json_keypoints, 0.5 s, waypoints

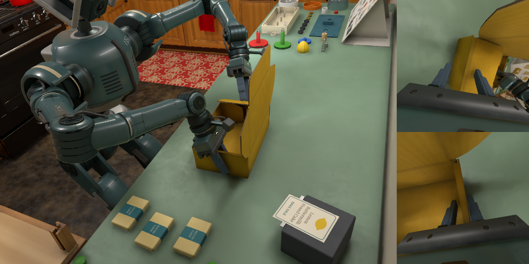R 519 -127 26, 40 -2 -92, 8 -100 6, 27. L 489 132 87, 32 -55 -78, 5 -81 59, 55. Base. Camera 817 -742 675, -41 68 -61, 90 43 -12
{"right": {"points": [471.0, -124.6, 135.9, 517.1, -103.5, 24.6, 520.8, -150.1, 27.2]}, "left": {"points": [450.7, 197.8, 179.9, 490.6, 101.9, 108.8, 486.6, 162.8, 64.5]}, "base": [0.0, 0.0, 0.000]}

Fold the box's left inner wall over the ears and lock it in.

{"right": {"points": [469.9, -125.1, 124.4, 519.0, -104.6, 14.3, 522.6, -151.3, 17.2]}, "left": {"points": [448.2, 122.4, 181.5, 502.0, 63.5, 87.2, 498.6, 119.2, 68.7]}, "base": [-0.2, 0.2, 0.000]}
